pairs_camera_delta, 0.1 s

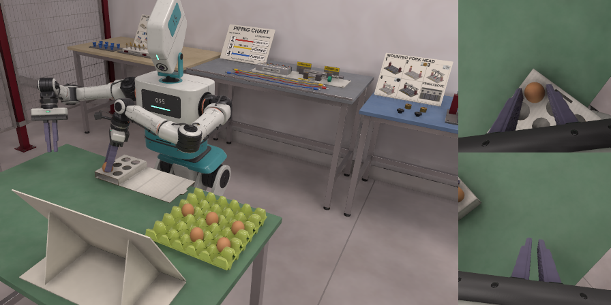R -721 -14 1590, 4 100 7, -98 6 -20, 13. L -485 52 1561, -34 88 33, -30 -44 85, 49. Base. Camera 1613, 4 -89 -45

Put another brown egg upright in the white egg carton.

L: position x=+1 y=-15 z=-8 grip=+6 | base forward=+0 left=+0 turn_left=+0.0
